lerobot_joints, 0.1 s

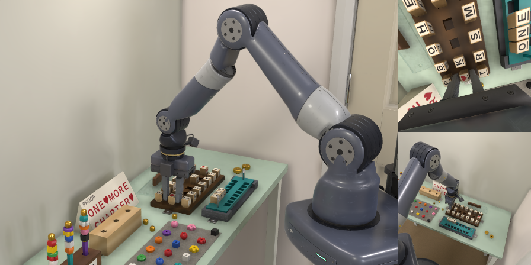R joints 59 57 81 0 42 -101, 310 -423 36, 0 0 -100, -67 75 0, 27. Torso joints 532. Base. Camera 940 1095 836, -40 -85 -35, -91 42 2
{"j1.pos": 59.4, "j2.pos": 57.0, "j3.pos": 81.4, "j4.pos": -0.2, "j5.pos": 41.5, "j6.pos": -101.0, "grip.pos": 24, "t1.pos": 532.0, "forward.pos": 0.0, "left.pos": 0.0, "turn_left.pos": 0.0}

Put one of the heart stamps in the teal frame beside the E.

{"j1.pos": 59.5, "j2.pos": 57.1, "j3.pos": 81.4, "j4.pos": -0.2, "j5.pos": 41.5, "j6.pos": -101.1, "grip.pos": 0, "t1.pos": 532.0, "forward.pos": 0.1, "left.pos": 0.2, "turn_left.pos": 0.0}
